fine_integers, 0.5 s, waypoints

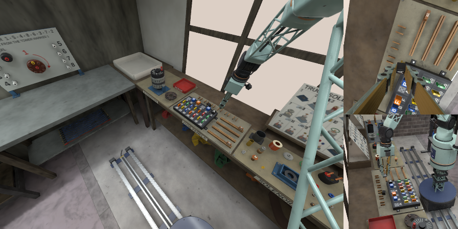R 754 463 113, 8 13 -99, -97 -20 -11, 26. Base. Camera 35 266 710, 47 48 -74, 71 -70 0
75441,46314,11322,-23199,18770,297,2627,0,0,0

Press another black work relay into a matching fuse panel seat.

72280,55427,9903,-18594,17902,6211,149,5,-17,1
